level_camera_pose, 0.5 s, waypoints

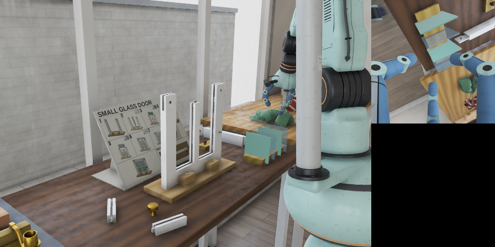R 358 285 1225, -6 95 30, 1 -30 96, 60, tips 0 -38 146, 33 19 147, -33 19 147. Base. Camera 525, 0 28 96, 100 -1 0
R589571556494595530501470596060t500500500i500500500m500500500 B500500500

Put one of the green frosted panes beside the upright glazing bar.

R589571556494595530501470595060 B514460501
